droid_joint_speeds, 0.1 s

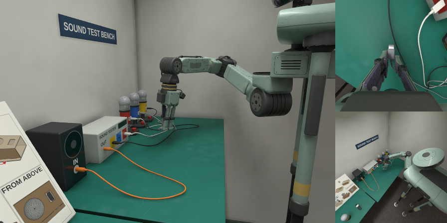R joints 52 108 -77 124 109 -85 9, 608 108 886, 7 7 -99, 91 -42 3, 15. Torso joints 578. Base. Camera 169 897 1145, 47 -86 -22, -88 -48 -1

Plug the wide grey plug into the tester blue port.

[-0.42, 0.06, -0.23, -0.30, -0.16, 0.17, 1.32, 1.00, 0.007, 0.000, 0.000, 0.00]
